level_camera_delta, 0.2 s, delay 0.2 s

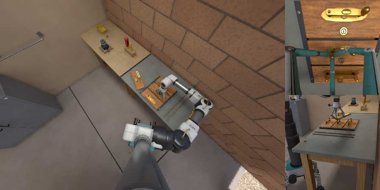R 214 1077 424, 0 100 0, -23 0 97, 11, tips 0 -12 167, 9 6 167, -12 6 167. Base. Camera 1124, 0 93 36, 100 0 0

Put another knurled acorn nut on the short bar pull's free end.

R496504507501487500489t500504497i493497496m508494495 B500500500
